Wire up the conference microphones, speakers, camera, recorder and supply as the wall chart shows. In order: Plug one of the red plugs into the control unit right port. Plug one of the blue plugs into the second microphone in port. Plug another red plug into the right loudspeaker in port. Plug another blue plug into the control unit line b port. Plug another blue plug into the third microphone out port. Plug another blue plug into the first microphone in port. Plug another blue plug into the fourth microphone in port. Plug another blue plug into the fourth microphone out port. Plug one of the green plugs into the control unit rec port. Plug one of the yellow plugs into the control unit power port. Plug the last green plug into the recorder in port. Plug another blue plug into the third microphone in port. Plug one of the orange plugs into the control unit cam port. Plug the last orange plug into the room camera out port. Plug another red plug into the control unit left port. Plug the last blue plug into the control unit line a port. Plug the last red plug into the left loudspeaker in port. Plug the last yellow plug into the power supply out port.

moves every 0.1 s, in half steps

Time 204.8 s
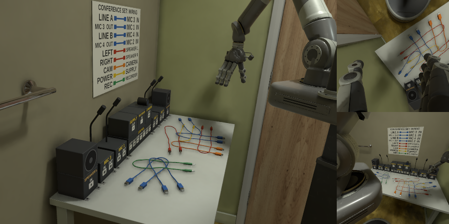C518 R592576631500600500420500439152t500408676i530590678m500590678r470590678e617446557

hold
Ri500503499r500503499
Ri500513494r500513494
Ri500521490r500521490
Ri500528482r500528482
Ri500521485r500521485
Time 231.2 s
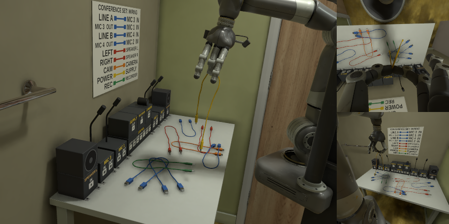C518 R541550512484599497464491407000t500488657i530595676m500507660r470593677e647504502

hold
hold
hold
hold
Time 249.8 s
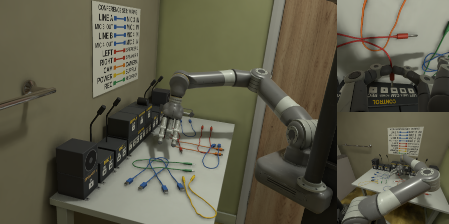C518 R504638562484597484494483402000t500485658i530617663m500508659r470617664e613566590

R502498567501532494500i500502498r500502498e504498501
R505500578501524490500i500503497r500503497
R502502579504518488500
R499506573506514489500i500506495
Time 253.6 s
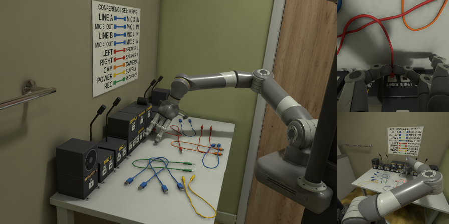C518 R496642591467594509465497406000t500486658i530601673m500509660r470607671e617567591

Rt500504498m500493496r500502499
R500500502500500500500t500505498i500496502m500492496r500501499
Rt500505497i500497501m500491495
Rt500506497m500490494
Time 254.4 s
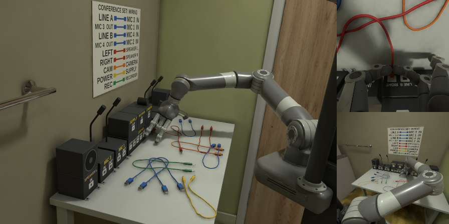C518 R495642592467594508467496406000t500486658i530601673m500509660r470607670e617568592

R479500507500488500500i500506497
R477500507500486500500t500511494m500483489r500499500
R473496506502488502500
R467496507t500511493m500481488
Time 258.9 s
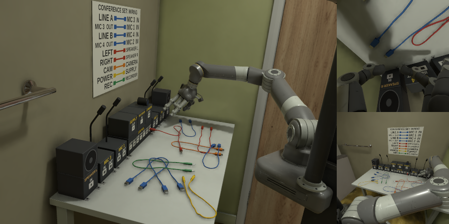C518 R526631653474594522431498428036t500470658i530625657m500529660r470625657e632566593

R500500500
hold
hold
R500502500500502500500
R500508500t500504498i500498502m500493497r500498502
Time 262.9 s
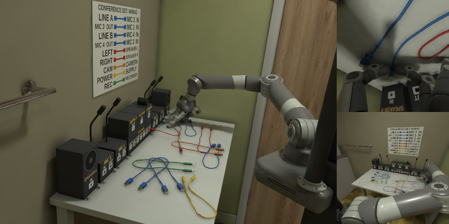C518 R526649653475594523426497433009t500481658i530624658m500513660r470604672e632574596

Rr500492504
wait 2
Rr500497501
R500504502
R500500502
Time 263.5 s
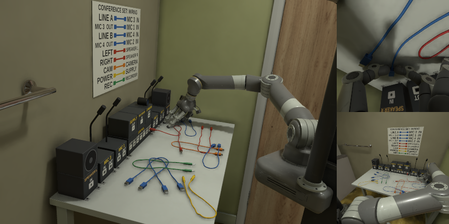C518 R526649653475594523426497433009t500481658i530624658m500513660r470596676e632574596

R502494502
R502486502502500500500i500493506
R502478502500496502500i500492506e508498499
R500468500495490507500t500506497i500492506m500492496r500499501e516506502
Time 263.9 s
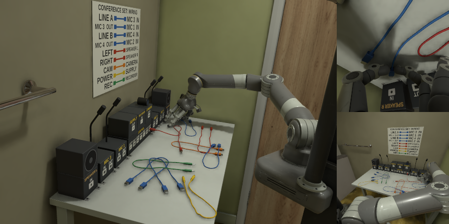C518 R526646653474594522426496432009t500481658i530617664m500513660r470595676e633573596

R500462500488484512500t500504498i500492506m500495498
R502468500488484512500i500492505m500494497
R500480500493488509500t500505497i500492505m500493496
R498490500495494505500t500504498i500495503m500494497
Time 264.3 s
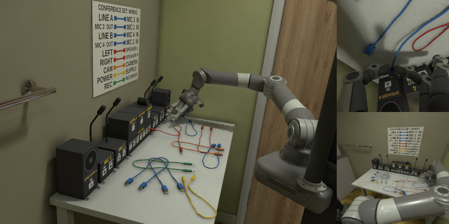C518 R526639653465593512435485425009t500481658i530607671m500513660r470594677e637575596

R500496502498498502500t500503498i500495503m500496498r500501499
Rr500503498
R500500498i500498501r500504498
Rr500504498
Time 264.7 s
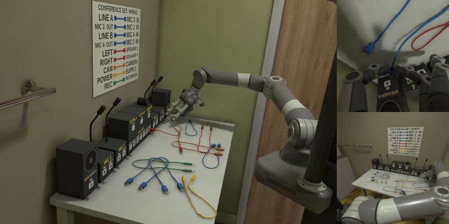C518 R526639653464593511436484425009t500481658i530603673m500513660r470596675e637575596

Rt500504498m500493497
R500500500500496500500t500506497i500499500m500491496r500500499
R496498497500488500500i500497501r500498501
R495498495500480500500t500507497i500496502m500490495r500497501
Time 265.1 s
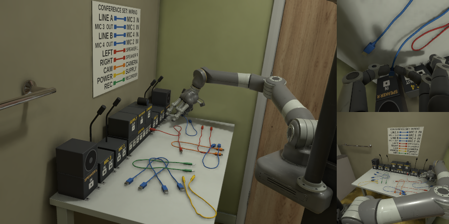C518 R526639652463593509439484422008t500481658i530601673m500513661r470598674e636576596

R490498486500474500500t500508496i500495502m500489494
R485498476500468500500t500509495i500495502m500487493r500498501
R480498459500466500500t500510494m500485491e488508502
R474496444502470500500t500511494i500498501m500483490e496506501
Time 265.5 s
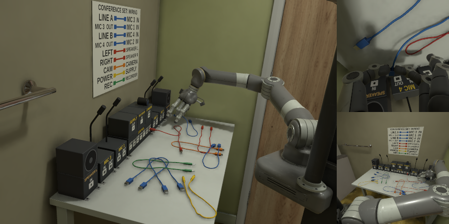C518 R522638647462593501459484410008t500481658i530596676m500513661r470595676e634577597

R472498429502478500500t500513493m500481489
R470496419500486502500t500512493i500499501m500482489r500499501
R469498412500490502500t500508495i500497501m500487493r500497501
R469498410502492500500t500507496i500498501m500488494r500498501e500494498
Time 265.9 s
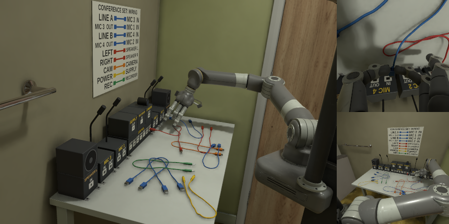C518 R515638629462592497471485405008t500482658i530595676m500513661r470594676e634575596

R467500412502494500500i500499500m500489494r500499500
R465502420502496502500r500501500
R465506436502496500500
R467510453504496499500i500501500m500488494
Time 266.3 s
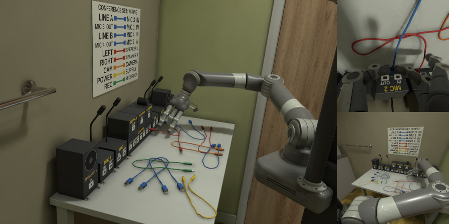C518 R508638612461592498475487404008t500482658i530593677m500513661r470594677e631573596

R468512469504498499500m500489494e474504498
R476512484504500501500
R482512497504502501500
R490508501
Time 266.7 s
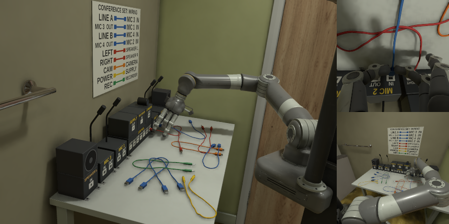C518 R502641608462593501475491404008t500482658i530594677m500513661r470594677e626574595

R494504501502500500500
hold
R500500500
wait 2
R498500500
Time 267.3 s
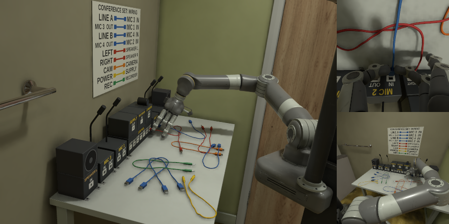C518 R501642608462592502475491404008t500482658i530594677m500513661r470594677e626574595

R496500501
R491500503500502502500
R489498504
R491498505502500502500
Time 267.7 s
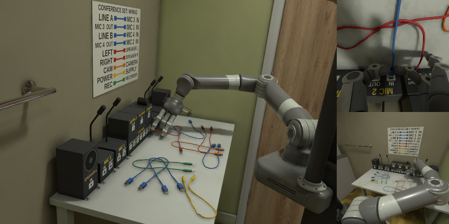C518 R499642608461592502474491404008t500482658i530594677m500513661r470594677e624574595

R491498503502500502500
R494500501
R494500501
R496500501
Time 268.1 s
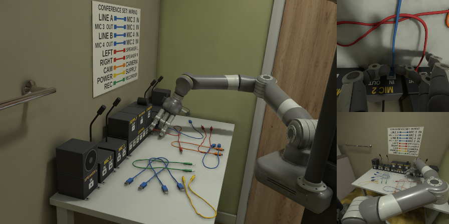C518 R498642609460592503474491404008t500482658i530594677m500513661r470594677e623574595

hold
Rt500508495m500487493r500501500
Rt500509494m500485491
Rt500510494m500483490
Rt500512493m500481489
R498500502t500515491i500501499m500476485r500500499
R496500501t500519487m500470478r500501499
R494498501500498500500t500520487m500469477r500500499
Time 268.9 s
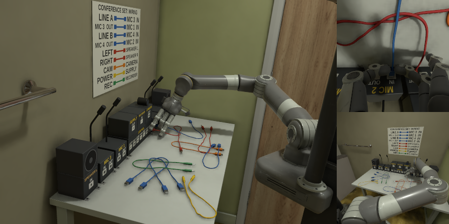C518 R498642609460592502474491404008t500482658i530595676m500513661r470595676e623574595

R487498504500492500500t500521486m500468476
R481500505500488500500
R477500507500490500500i500499500
R473498506500494502500
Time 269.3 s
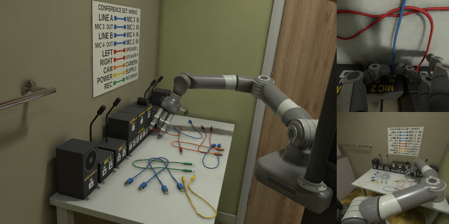C518 R495641610461592499480491402008t500482658i530595676m500513661r470595676e620575595

R471500506m500467476r500500501
R467498507
R463498507
R463498507
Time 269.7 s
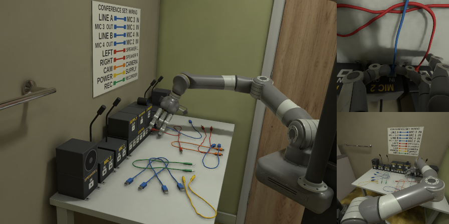C518 R494641610460592498482490402009t500482658i530594676m500514661r470595676e619576595

R463498507
hold
R496504501500500500500 B500500500
hold
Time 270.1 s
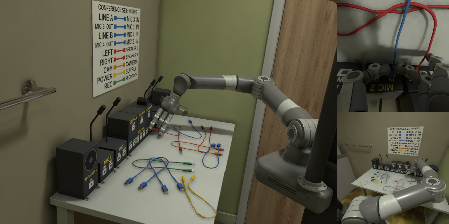C518 R495642610459591498484490402008t500482658i530594676m500514662r470595677e620576595

hold
hold
R492502501
R494502501
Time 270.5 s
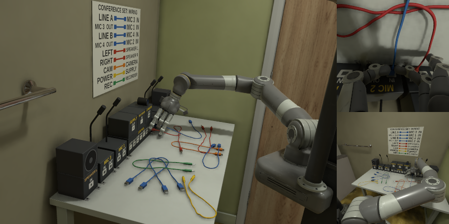C518 R495642610460591498483490402008t500482658i530594676m500514661r470595677e620576595

R496502501
R498502500
R500502500
Rt500515491m500475484
R500502498t500505498m500492496
Rt500499500m500501500
Rt500498500m500502500
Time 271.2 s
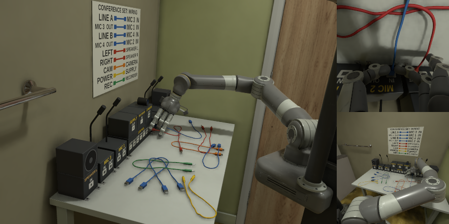C518 R495642610460591498482490402009t500482658i530594676m500513662r470595677e620576595

Rt500496500m500504500
Rt500495500i500502499m500505500r500502499
Rt500493499i500516492m500509499r500515491
Rt500497500i500520489m500506499r500521487
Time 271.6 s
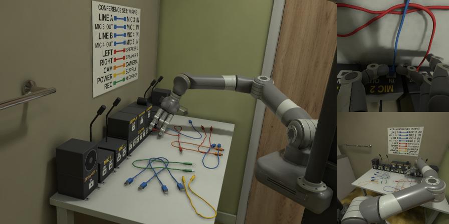C518 R495642610460592498482490402019t500477658i530597675m500519661r470598675e620576595

Rt500499500m500503499r500523485
Ri500517488r500517488
Ri500511492
Ri500509493r500506495
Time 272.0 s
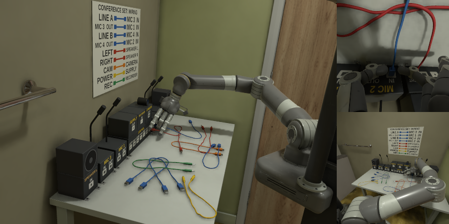C518 R495642610460592498482490402023t500476658i530620661m500522661r470621660e620576595

R502498500i500505496
R502494500
R504490499
R507482497
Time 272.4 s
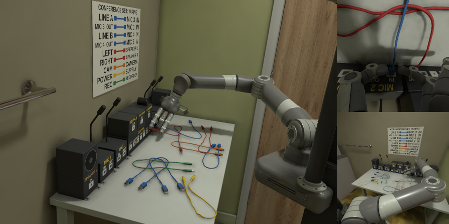C518 R495641610460592498482490402023t500476658i530625657m500522661r470624657e621575595

R509472495500498498500
R516466488500494498500
R521462479500488498500e516484498
R529464466501478496500e518486499
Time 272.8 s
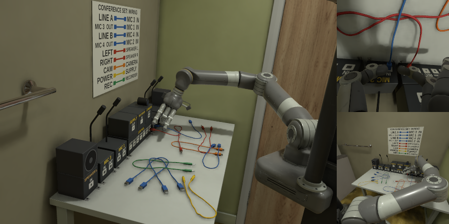C518 R499634607461592496487491401023t500476658i530625657m500522661r470624657e623571594

R534470450501468492500
R536480435503458490500
R537488427503448490500
R538492421504442488500e501480492
